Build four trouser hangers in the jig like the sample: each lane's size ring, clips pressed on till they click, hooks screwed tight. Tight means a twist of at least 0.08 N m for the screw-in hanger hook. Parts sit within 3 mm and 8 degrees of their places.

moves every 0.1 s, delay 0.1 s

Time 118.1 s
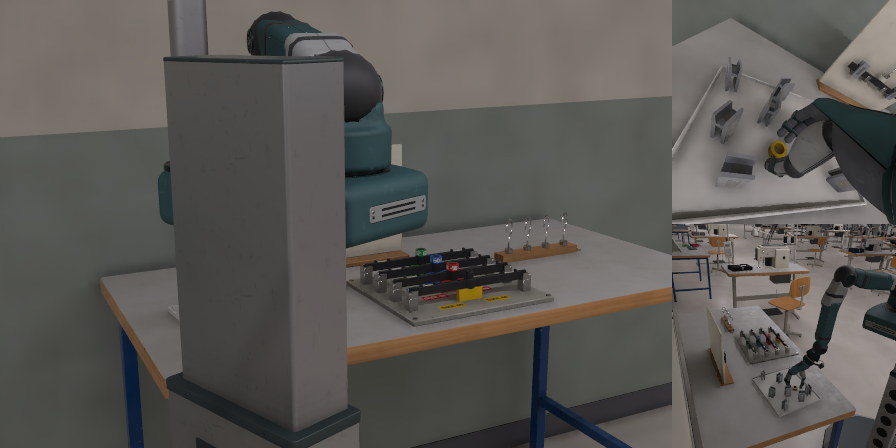C513 R456643650482598499492500600038t515520625i521573625m504573625e477505606

hold
hold
Rt500506500i500495500m500496501
hold
Rt500506500i500495500m500496501
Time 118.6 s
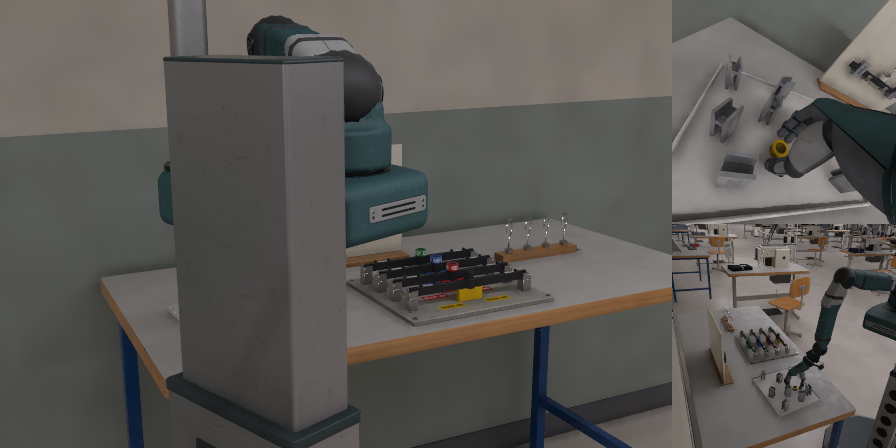C513 R456643650482598499492499600033t515523625i521571625m504572625e477505606

Rt500505500i500495500m500495500
Rt500505500i500495500m500495500
Rt500505500i500495500m500495500
R500502499t500502500i500495500m500495500
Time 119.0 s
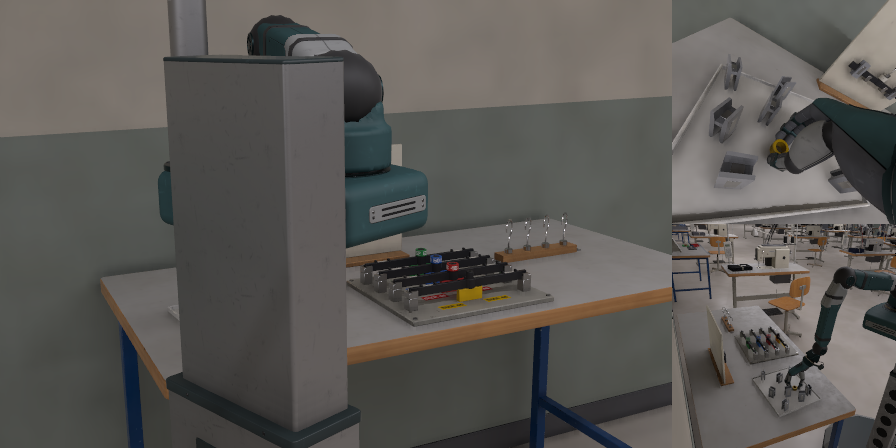C513 R456643650482598499492499600022t515529625i521565626m504566625e477505606

Rt500503499i500498499m500499500
R500502498t500508497i500496498m500499499
Rt501514496i499494498m500498499
R500496498t501514496i499492498m500497499
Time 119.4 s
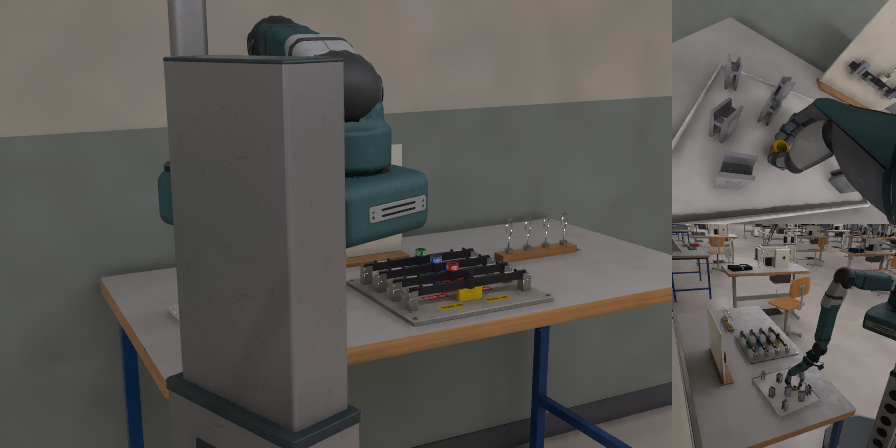C513 R456643650482598499492499600019t515530624i521563625m504566625e477506606

R500487499m500496499
R501474499t501511497
R505462498500501500500
R517462496500503500500
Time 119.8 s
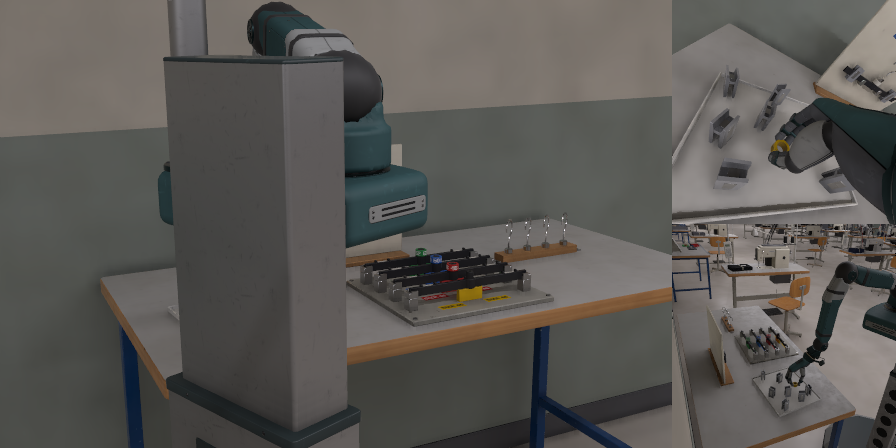C513 R457633649482598499493500600019t515531624i521563625m504566625e478495604

R535471493500507500500
R547479490499510500500
R550482489499510500500
R546484490500510500500
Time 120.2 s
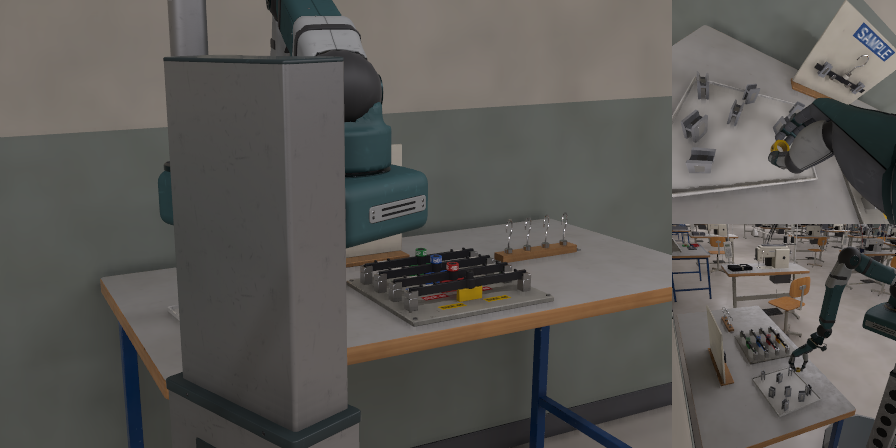C513 R475622645481598501506500600019t515531624i521563625m504566625e489484602

R538487492500508500500
R526492495500505500500
R512497498
hold
